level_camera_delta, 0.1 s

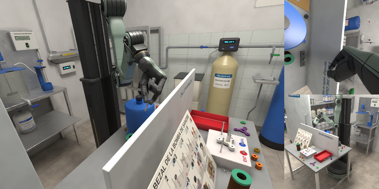R 15 235 508, -26 73 -64, 93 37 5, 0, tips 20 47 148, 22 68 150, 8 54 76, -14 51 67. Base. Camera 576, -2 38 92, 100 5 0

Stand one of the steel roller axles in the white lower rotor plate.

R523474500492517498501t502512496i501490497m500500500r500500500 B500500500
